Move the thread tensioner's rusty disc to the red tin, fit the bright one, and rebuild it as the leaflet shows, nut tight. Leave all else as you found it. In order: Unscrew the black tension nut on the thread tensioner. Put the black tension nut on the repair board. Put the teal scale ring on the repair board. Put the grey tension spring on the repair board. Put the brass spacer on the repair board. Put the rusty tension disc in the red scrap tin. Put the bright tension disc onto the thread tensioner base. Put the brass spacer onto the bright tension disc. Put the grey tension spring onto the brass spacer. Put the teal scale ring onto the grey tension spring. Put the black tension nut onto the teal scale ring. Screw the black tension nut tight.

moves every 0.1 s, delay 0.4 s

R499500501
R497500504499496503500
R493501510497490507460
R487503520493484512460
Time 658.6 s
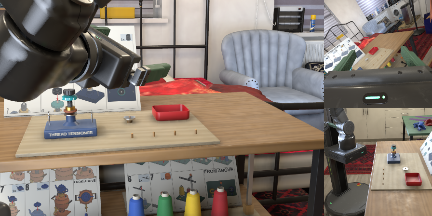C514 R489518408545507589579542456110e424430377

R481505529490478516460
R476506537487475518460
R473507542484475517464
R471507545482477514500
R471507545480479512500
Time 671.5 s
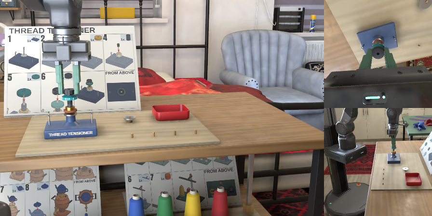C514 R442554500500600500600500501028e409436437

R500499499501446500500
R500499499501446500500
R500499499501446501500
R500499499501446501500
R500499499501446500500
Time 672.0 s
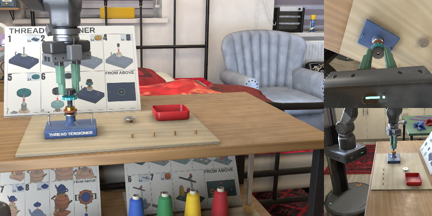C514 R442554499500600500565500576028e409436437

R500499499501445500500
R500499499501445500500
R500499500501446500500
R500499500501446501500
R500499500501446501500
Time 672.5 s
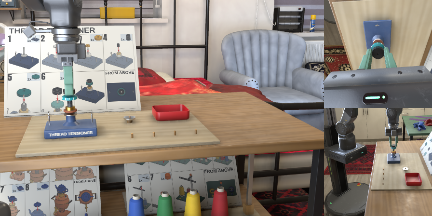C514 R442554499500600499467500594028e409436437

R499499500501446501500
R499499500500446501500
R499499499500446501500
R499499499500446501500
R499499499500446501500
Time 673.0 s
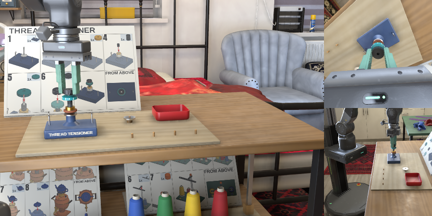C514 R442554499500600499402501520028e409436437

R499499499500446501500
R499499499500445501500
R499499499500445501500
R499499499500446501500
R499499499499446501500
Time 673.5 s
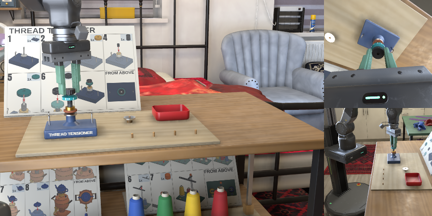C514 R442554499501600500433500426028e409436436

R499499499499446501500
R499499499500446500500
R499499499500446500500
R499499499500450500500
R500499499500469500500
